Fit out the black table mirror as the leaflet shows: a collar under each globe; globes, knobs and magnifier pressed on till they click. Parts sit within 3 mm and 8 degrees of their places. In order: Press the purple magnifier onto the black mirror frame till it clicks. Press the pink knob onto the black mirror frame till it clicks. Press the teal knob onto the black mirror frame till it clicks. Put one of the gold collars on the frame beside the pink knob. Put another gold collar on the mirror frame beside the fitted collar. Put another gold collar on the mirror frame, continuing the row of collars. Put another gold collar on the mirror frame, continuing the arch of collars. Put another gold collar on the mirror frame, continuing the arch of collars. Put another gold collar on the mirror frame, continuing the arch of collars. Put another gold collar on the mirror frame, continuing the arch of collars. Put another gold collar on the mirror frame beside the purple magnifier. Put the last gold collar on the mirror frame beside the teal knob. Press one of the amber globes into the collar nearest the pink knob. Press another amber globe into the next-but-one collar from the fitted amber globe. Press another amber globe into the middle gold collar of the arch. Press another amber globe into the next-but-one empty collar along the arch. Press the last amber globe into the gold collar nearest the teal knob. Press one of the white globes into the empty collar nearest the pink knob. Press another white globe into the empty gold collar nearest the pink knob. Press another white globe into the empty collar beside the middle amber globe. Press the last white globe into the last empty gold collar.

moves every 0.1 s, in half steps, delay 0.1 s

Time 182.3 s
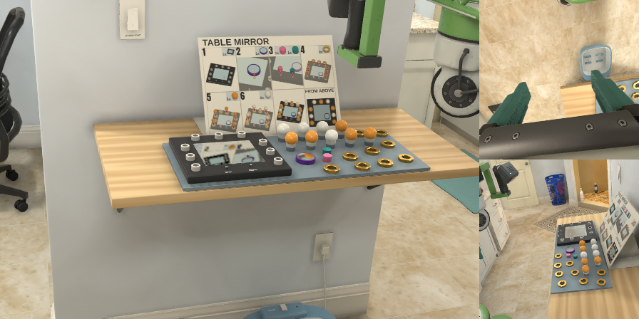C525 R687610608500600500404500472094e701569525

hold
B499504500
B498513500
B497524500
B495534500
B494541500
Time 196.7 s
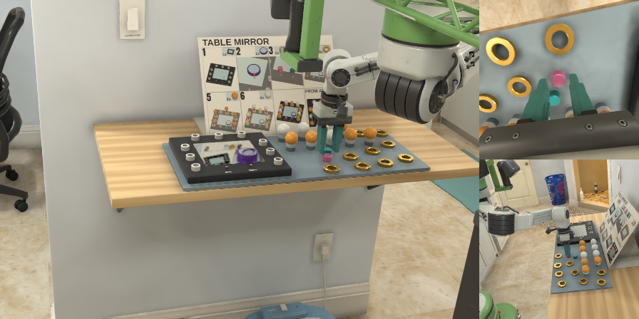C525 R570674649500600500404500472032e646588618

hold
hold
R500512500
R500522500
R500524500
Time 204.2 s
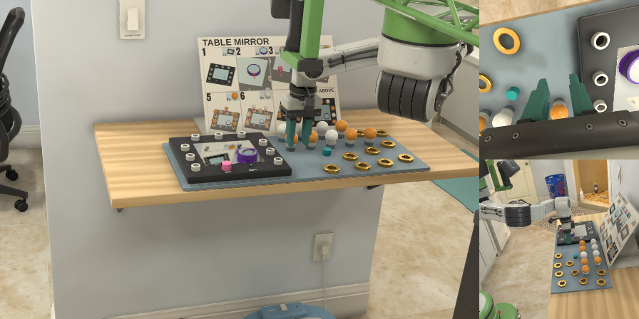C525 R551668647500600500404500472033e632588627

R584514552
R567516543
R546520530
R525518515
R510510505
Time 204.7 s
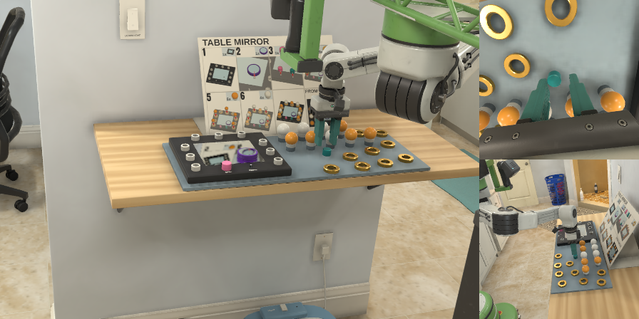C525 R570673659500600500404500472033e643590620

hold
R498500499
hold
hold
R500512500
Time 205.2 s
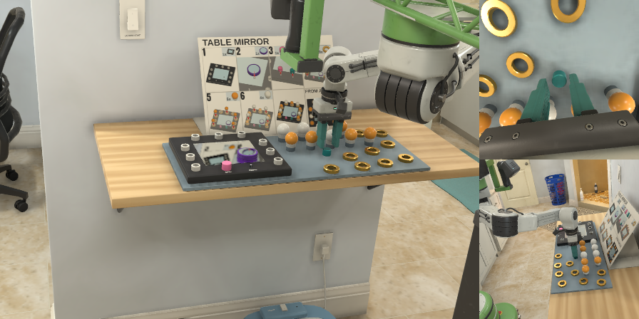C525 R571674660500600500404500472033e643591620

R499522498
R499524498
R500520500500500500467
R500512500
R498506501
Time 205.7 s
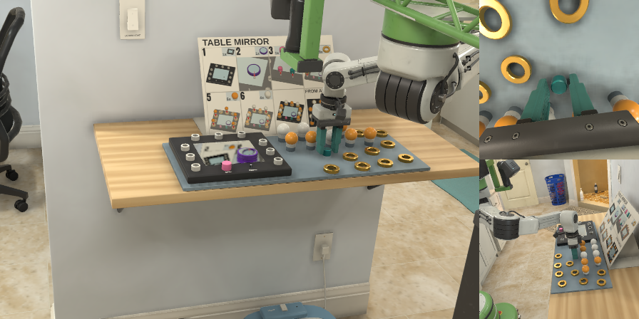C525 R571679660500600500404500472033e643594620

hold
R500500500
hold
hold
R489480493
R473460481
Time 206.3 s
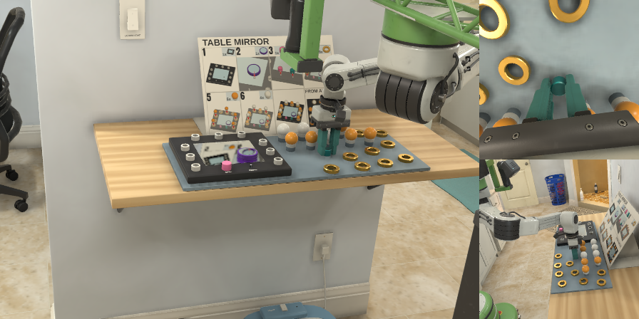C525 R571680660500600500404500472023e643594620

R449454463e477468515
R431462450e465472523
R418472441e452484529
R415482438e445496533
R413486438e437500533
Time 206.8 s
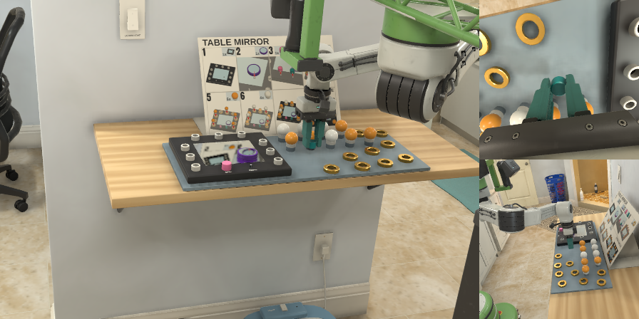C525 R557670650500600500404500472023e636589625

R413490438e431506533
R414492436e430506531
R415488438e421500530
R412496436
R415502439
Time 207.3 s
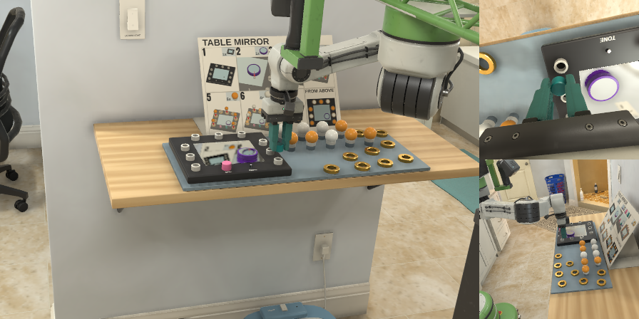C525 R533667633500600500404500472023e617589634

R433510451
R455520467
R478518483
R492510494
hold
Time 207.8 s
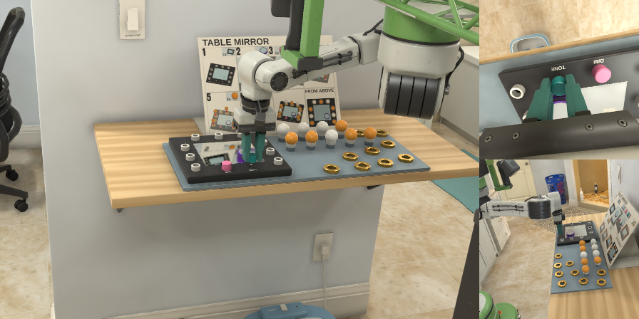C525 R518670622500600500404500472023e601594638

hold
hold
R502508499e498498501
R502516499
R500518500
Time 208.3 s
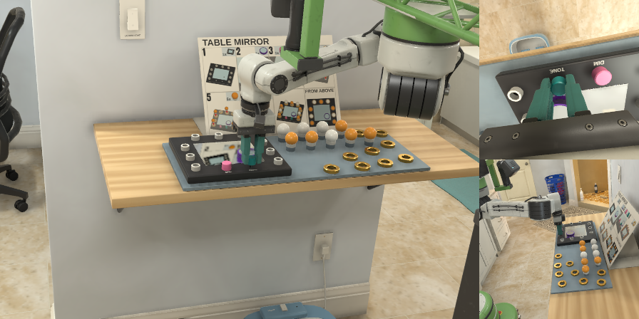C525 R518672622500600500404500472023e601594638

R500516500
R500516500
R500518500
R500520500
R500520500
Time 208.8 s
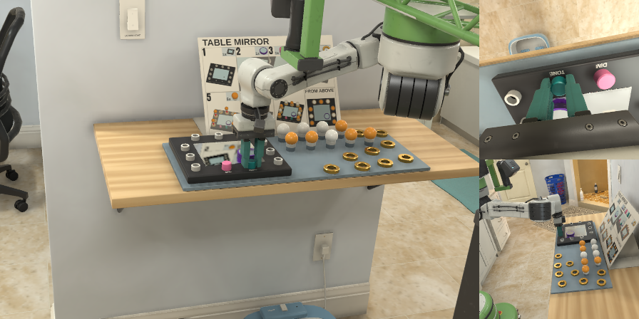C525 R518674622500600500404500472023e600596638

hold
hold
hold
R500508500
R500498500
R500496500
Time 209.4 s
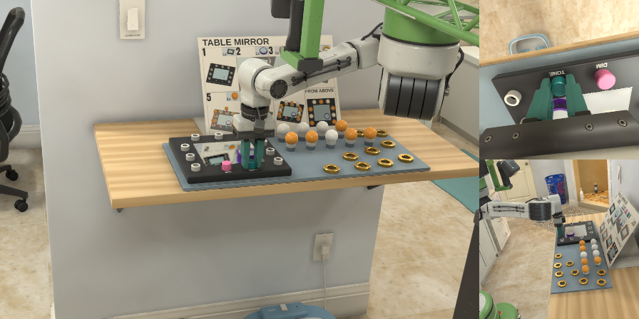C525 R518674622500600500404500472023e600596638

hold
hold
R500496500500500500510
hold
hold
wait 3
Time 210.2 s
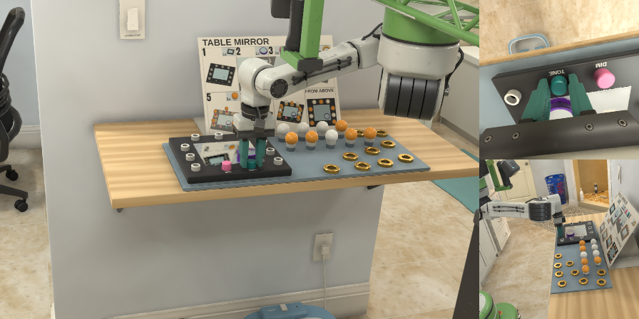C525 R518674622500600500404500472033e601596638

hold
hold
R506476500
R520454504500500500517
R556460513e559460489
R592480521
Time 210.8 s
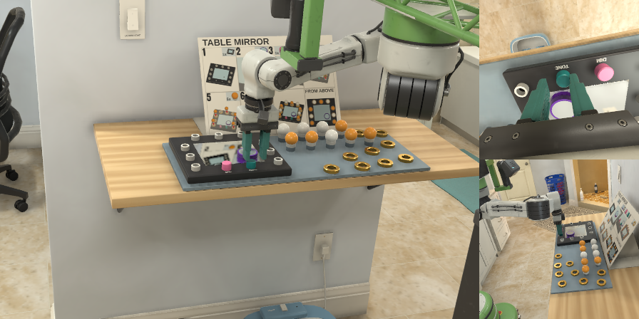C525 R521668623500600500404500472033e603593637

R609496524
R609506524
R608512527e603494453
R610514526e597490446
R610518526e591492442
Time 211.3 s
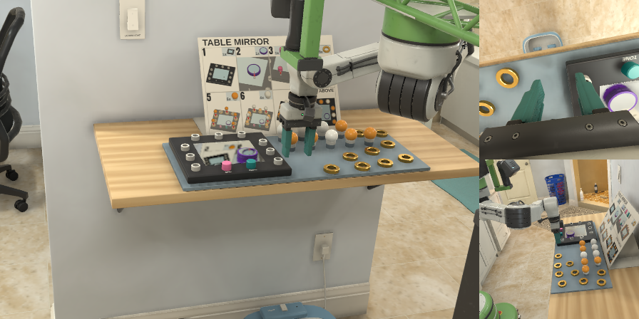C525 R550669629500600500404500471050e631589628

R603520524
R583528519
R556532513
R527524507
R509514502
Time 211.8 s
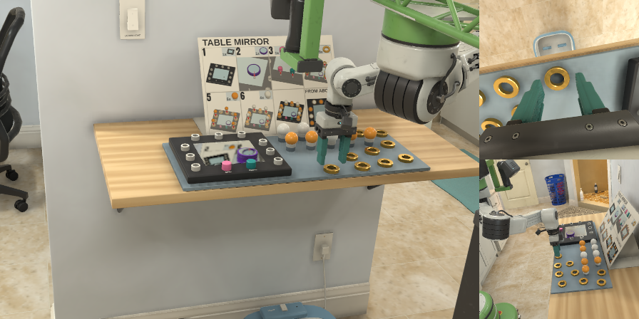C525 R571675634500600500404500471050e650590614

hold
hold
hold
R498508501
R498516501
R498516501
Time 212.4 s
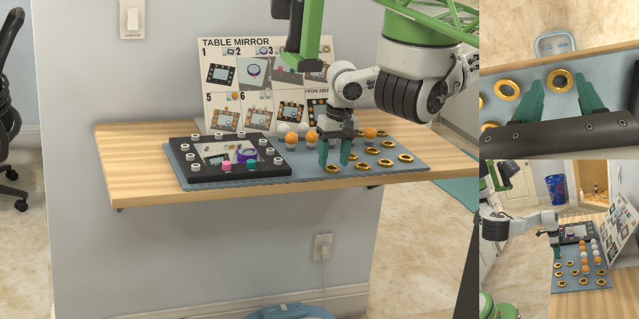C525 R571677634500600500404500472050e651591614

R498512501500500500460
R499508498500500500460
R499504498500500500460
R500502500
R500500500500500500460
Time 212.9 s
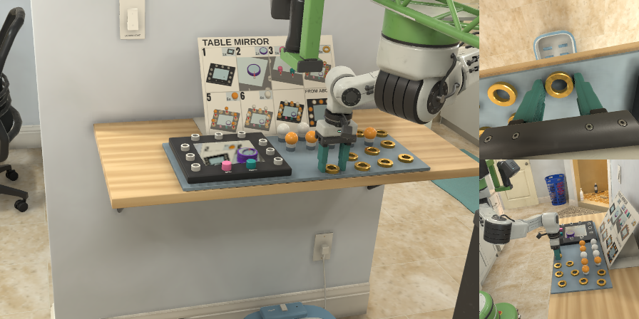C525 R571680634500600500404500472042e650594614

R500500500500500500490
R500500500500500500490
R500500500500500500490
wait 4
R491476498
R476452495e485464513
R446446487e462462532
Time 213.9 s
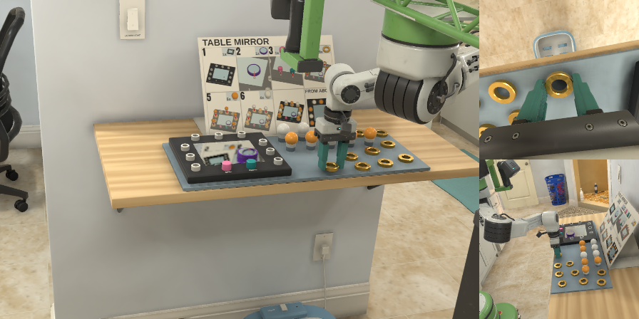C525 R570677634500600500404500472040e650593615

R419454480e437476548
R401466475e415496557
R395478475e408506556
R393488475e397506553
R392494473e395508548
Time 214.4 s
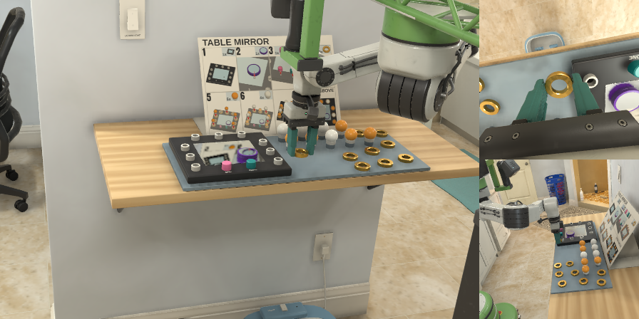C525 R546667629500600500404500472040e633588627

R392496473e393512540
R393496475e391512532
R393496475e388510525
R393494475e391508518
R392496473e386508509
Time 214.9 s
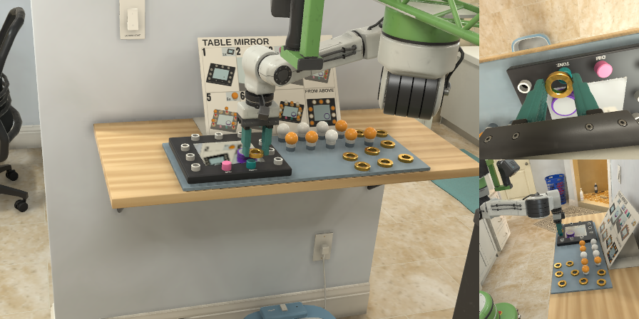C525 R517666622500600500404500472040e603590637

R390496474e390508503
R392500473e390514495
R397502476e397512491
R419518480e417516487
R444522487
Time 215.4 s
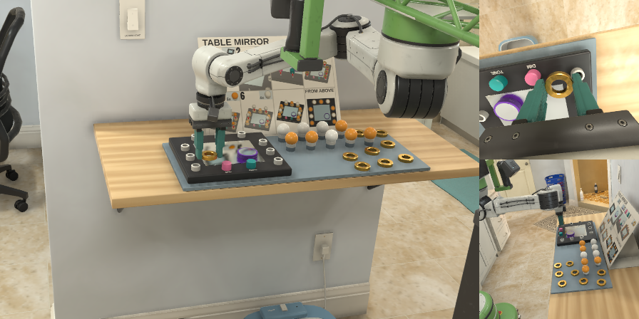C525 R489667615500600500404500472040e573593637

R471520494
R491512498
hold
hold
hold
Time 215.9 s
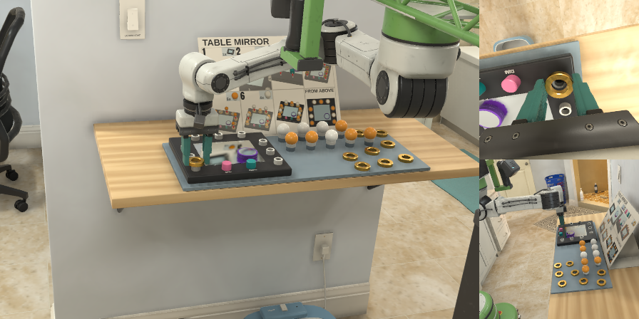C525 R484671614500600500404500472040e566596636

R500508500
R500516500
R500518500
R500514500500500500510
R500510500
hold
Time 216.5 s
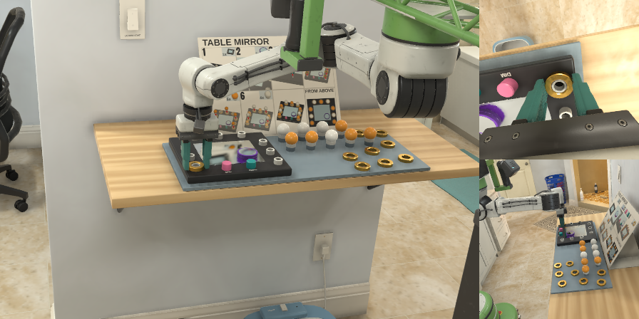C525 R484674614500600500404500472040e565598636

hold
hold
hold
R504474501
R513450502
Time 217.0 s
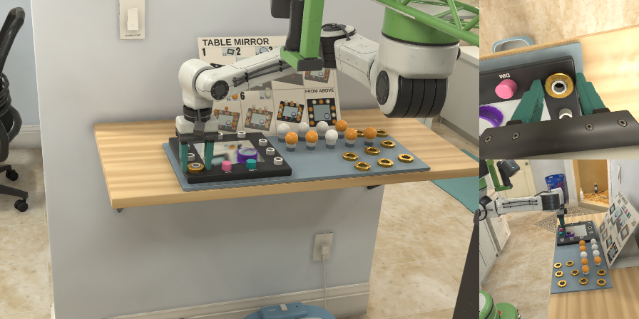C525 R484674614500600500404500472050e565599636

R545448512e550462512
R581462520
R601480524
R605494525e606488506
R608504527e608490499
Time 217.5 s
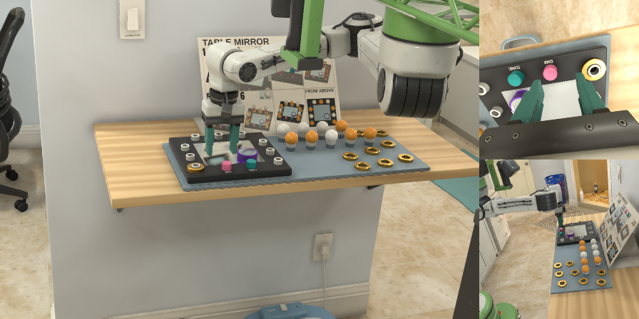C525 R501665619500600500404500472050e581592638

R608508527e608490493
R605510525
R605510525
R607512525
R608510527e608488464
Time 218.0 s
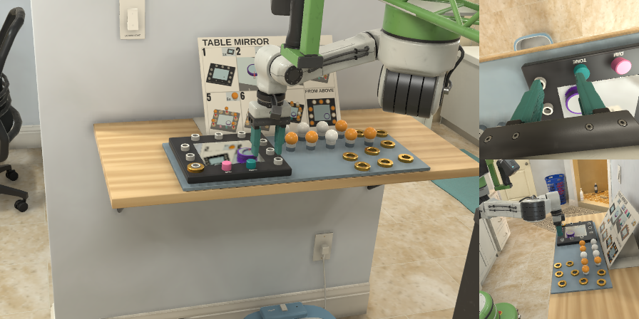C525 R527667625500600500404500472050e611590635

R606510527
R605510525
R605508525
R608510527e593486439
R608510527e585486435
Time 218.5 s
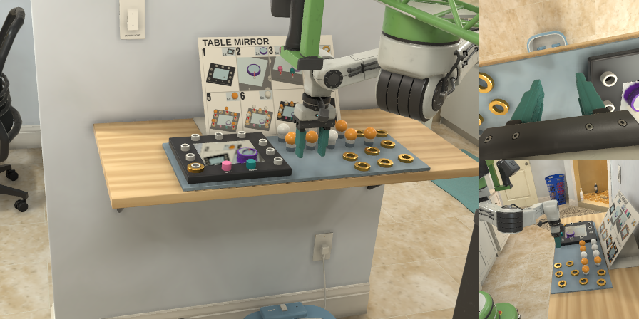C525 R559670632500600500404500472050e639589623

R606510527e578490433
R605514525e566492435
R604514526e559488437
R583516521
R560520513
